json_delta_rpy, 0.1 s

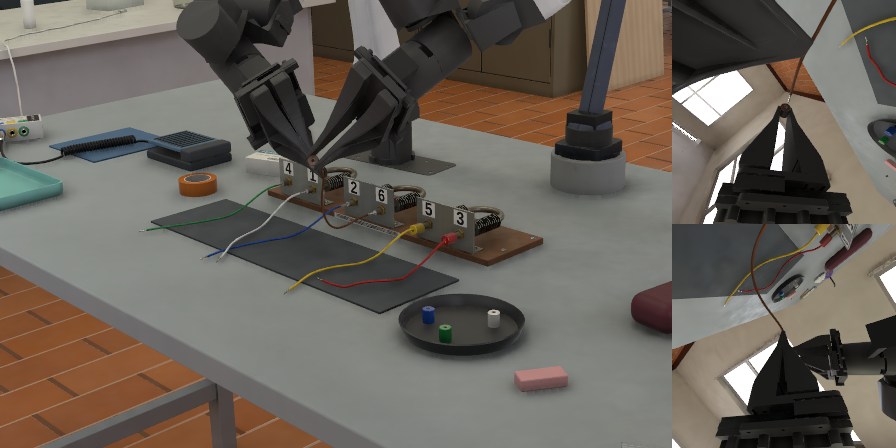R 428 -98 931, 23 88 -41, -81 41 42, 0. L 478 -46 965, 89 -19 -42, -15 75 -65, 11. Camera 1302 758 1293, -68 -65 -33, -68 73 -4

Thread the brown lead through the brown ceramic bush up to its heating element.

{"right": {"position": {"x": -0.1, "y": 0.5, "z": 0.7}, "rotation": {"roll": 0.3, "pitch": 0.7, "yaw": -0.4}}, "left": {"position": {"x": -0.4, "y": -0.7, "z": 0.0}, "rotation": {"roll": -0.2, "pitch": 0.1, "yaw": -0.2}, "grip": 0.10}}
